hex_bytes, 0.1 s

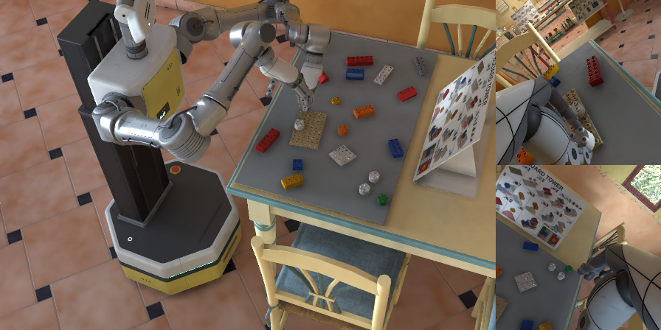R 25 1283 1277, 0 100 0, 91 0 -41, 104, tips 9 -10 133, 25 112 135, 7 113 135, -11 113 131. L 81 1545 1511, 0 100 1, 32 -1 95, 14, tips 15 -29 134, 16 -71 135, 7 -49 68, -11 -46 60. Base. Camera 1608, -6 78 63, 100 7 0

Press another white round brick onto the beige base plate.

8008008008008008000008008008008008008008008008008008008008007E481080B8017F4FFF800800800800800800800800800800800800800800800
